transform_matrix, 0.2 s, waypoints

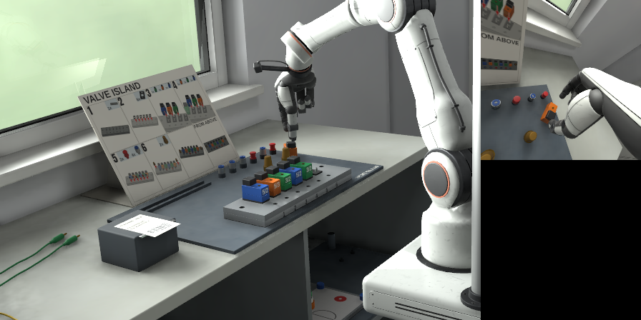R 681 -296 88, 0 -1 -100, 71 -71 1, 43, tips 22 22 176, 22 111 178, 9 62 105, -14 57 94, -30 56 85. Base. Camera -564 1422 656, 61 -74 -29, -78 -62 -8
matrix: 0.705 0.709 0.005 0.681 0.709 -0.705 -0.008 -0.296 -0.002 0.009 -1.000 0.088; gripper: 0.043; thumb: 0.022 0.022 0.176; index: 0.022 0.111 0.178; middle: 0.009 0.062 0.105; ring: -0.014 0.057 0.094; little: -0.030 0.056 0.085
base: 0.000 0.000 0.000

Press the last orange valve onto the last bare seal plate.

matrix: 0.702 0.712 0.014 0.682 0.712 -0.702 -0.003 -0.294 0.007 0.012 -1.000 0.073
